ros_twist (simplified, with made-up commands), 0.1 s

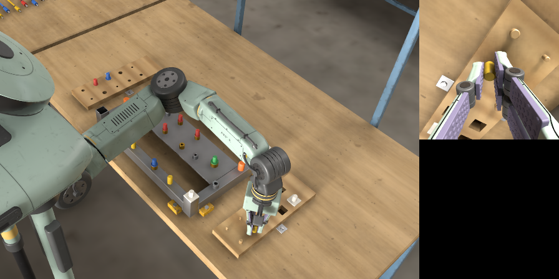R 523 -397 50, 0 0 -100, -49 87 0, 12. Base. Camera -139 -736 1146, 54 42 -73, 67 -74 6

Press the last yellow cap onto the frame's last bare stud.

twist: {linear: {x: 0.058, y: 0.108, z: 0.119}, angular: {x: 0.00, y: 0.00, z: 0.00}}
gripper: {position: 0.000}
cmd_vel: {linear: {x: 0.000, y: 0.000}, angular: {z: 0.00}}
